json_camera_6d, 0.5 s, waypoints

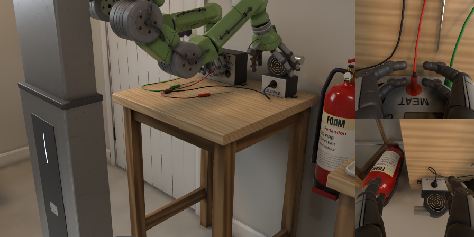R 325 -168 1311, 39 72 57, -67 -20 71, 126, tips 18 -74 147, 18 74 147, -18 74 147, -18 -74 147. L 140 -181 1659, 1 94 35, -68 -25 69, 26, tips 18 21 131, 18 -21 130, -18 -22 130, -18 22 131. Base. Camera 454, -1 -93 -36
{"right": {"position": [0.325, -0.168, 1.311], "rotation": [-0.631, 0.662, -0.404, -0.670, -0.204, 0.713], "gripper": 0.126, "thumb": [0.018, -0.074, 0.147], "index": [0.018, 0.074, 0.147], "middle": [-0.018, 0.074, 0.147], "ring": [-0.018, -0.074, 0.147]}, "left": {"position": [0.140, -0.181, 1.659], "rotation": [-0.737, 0.240, -0.632, -0.676, -0.254, 0.692], "gripper": 0.026, "thumb": [0.018, 0.021, 0.131], "index": [0.018, -0.021, 0.130], "middle": [-0.018, -0.022, 0.130], "ring": [-0.018, 0.022, 0.131]}, "base": [0.000, 0.000, 0.000]}

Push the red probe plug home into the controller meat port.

{"right": {"position": [0.325, -0.168, 1.311], "rotation": [-0.632, 0.662, -0.404, -0.670, -0.205, 0.713], "gripper": 0.126, "thumb": [0.018, -0.074, 0.147], "index": [0.018, 0.074, 0.147], "middle": [-0.018, 0.074, 0.147], "ring": [-0.018, -0.074, 0.147]}, "left": {"position": [0.139, -0.182, 1.656], "rotation": [-0.738, 0.225, -0.636, -0.674, -0.257, 0.693], "gripper": 0.013, "thumb": [0.018, 0.016, 0.131], "index": [0.018, -0.013, 0.130], "middle": [-0.018, -0.013, 0.130], "ring": [-0.018, 0.013, 0.131]}, "base": [0.000, 0.000, 0.000]}
